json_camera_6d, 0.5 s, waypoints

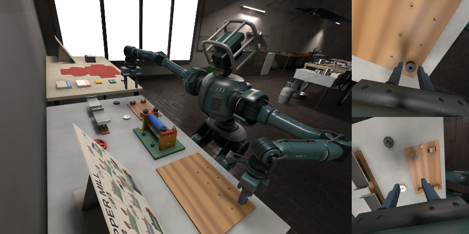R -280 -191 1047, -11 87 48, 83 -19 53, 55. L 240 280 583, -9 88 47, 69 -29 66, 38. Base. Camera 522, 11 -87 -48
{"right": {"position": [-0.280, -0.191, 1.047], "rotation": [-0.547, -0.459, 0.700, 0.830, -0.188, 0.525], "gripper": 0.055}, "left": {"position": [0.240, 0.280, 0.583], "rotation": [-0.717, -0.388, 0.579, 0.691, -0.287, 0.664], "gripper": 0.038}, "base": [0.000, 0.000, 0.000]}

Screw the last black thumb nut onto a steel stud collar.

{"right": {"position": [-0.280, -0.191, 1.047], "rotation": [-0.547, -0.459, 0.700, 0.830, -0.188, 0.525], "gripper": 0.055}, "left": {"position": [0.239, 0.287, 0.586], "rotation": [-0.717, -0.388, 0.579, 0.691, -0.285, 0.665], "gripper": 0.038}, "base": [0.000, 0.000, 0.000]}
